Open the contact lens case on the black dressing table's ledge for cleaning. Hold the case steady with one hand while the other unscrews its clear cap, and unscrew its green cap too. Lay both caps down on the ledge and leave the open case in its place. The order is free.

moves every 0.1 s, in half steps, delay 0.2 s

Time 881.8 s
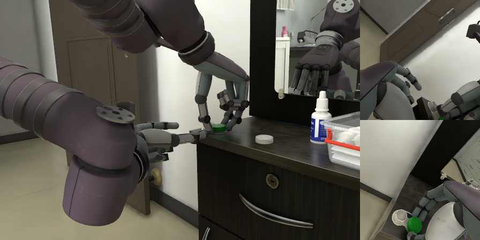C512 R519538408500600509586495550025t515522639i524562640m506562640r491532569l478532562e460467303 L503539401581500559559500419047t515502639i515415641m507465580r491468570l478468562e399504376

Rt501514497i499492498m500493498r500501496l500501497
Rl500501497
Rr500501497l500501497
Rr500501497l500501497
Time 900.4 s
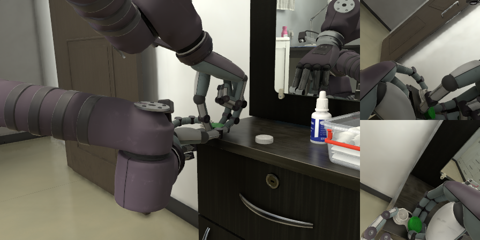C512 R518538407501600509586495551021t514524639i523560640m506559640r491537557l477535552e459466303 L515541410579500561561495421033t517491640i527425640m507462565r491464558l477464552e402519367

Lt507456487i498544482
R500504497499498501500 Li505542485
R500506497499492501500
R497502497500486500500 L499498501i502543483
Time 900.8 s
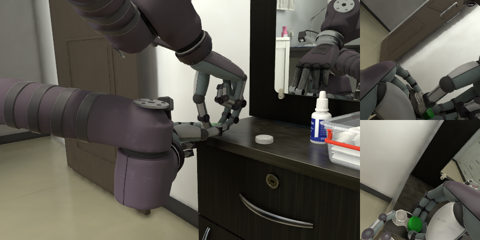C512 R518538408501600509586495551021t514524639i523560640m506559640r491537557l477535552e459466303 L515541410579501561561497421033t519491640i518424640m507462565r491464558l477464552e402519368

R498506496500484500500 L500506500497500497500t505457488i507541485
R497506494500482500500e508512485
R496502496500482500500 L499500501496500496500t503457488i503543484
R496508496499480501500 L500506500
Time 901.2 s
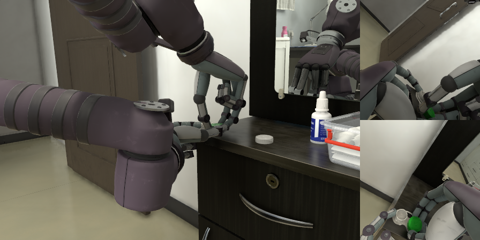C512 R518538407500600509583495555021t515524639i523561640m506559640r491537557l477535552e459466302 L515541410579500561561497421033t520491640i516424640m507462565r491464558l477464552e402519367

R496506496499480501500
R494506497499482501500t500540483i497477490
hold
Lt503457488
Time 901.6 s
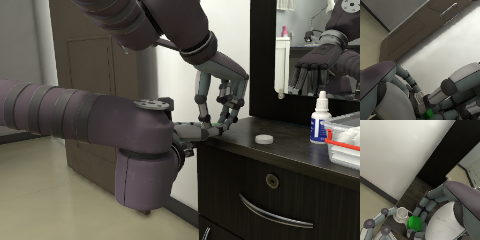C512 R518538407500600509577495564021t518525639i523562640m506559640r491537557l477535552e460467300 L515540411579500561561497421033t518491640i512424640m507462565r491464558l477464552e402519367

Rt497539484i498476490
L501504501
hold
hold
